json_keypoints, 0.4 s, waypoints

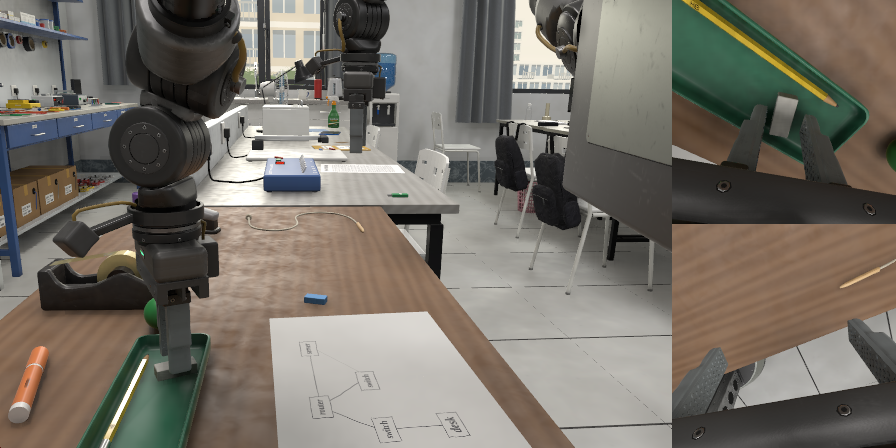R 394 -497 944, 0 0 -100, 0 -100 0, 110. L 544 -1 779, 0 0 -100, 56 -83 0, 32. Camera 334 491 1041, 10 -97 -24, -99 -10 2
{"right": {"points": [393.6, -496.6, 1064.3, 393.6, -431.5, 944.4, 393.5, -561.5, 944.3]}, "left": {"points": [544.4, -0.9, 898.6, 558.9, -22.0, 778.6, 529.9, 20.7, 778.6]}}

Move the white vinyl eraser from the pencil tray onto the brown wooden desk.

{"right": {"points": [393.3, -496.7, 1064.3, 393.4, -431.6, 944.3, 393.2, -561.6, 944.3]}, "left": {"points": [543.4, -1.1, 890.4, 557.9, -22.2, 770.4, 529.0, 20.4, 770.5]}}
